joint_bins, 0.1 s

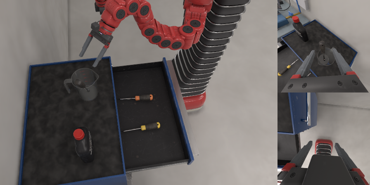R joints 29 37 -33 5 23 -40 46, 592 52 225, 0 0 -100, 0 -100 0, 80. L joints 70 31 -36 17 -25 -39 -148, 678 451 403, 59 39 -71, 70 -68 21, 62. Torso joints 674. Camera 586 1093 1177, -10 -50 -86, -99 16 2

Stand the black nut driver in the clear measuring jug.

127 128 128 128 128 128 128 255 135 130 126 127 135 129 134 199 128
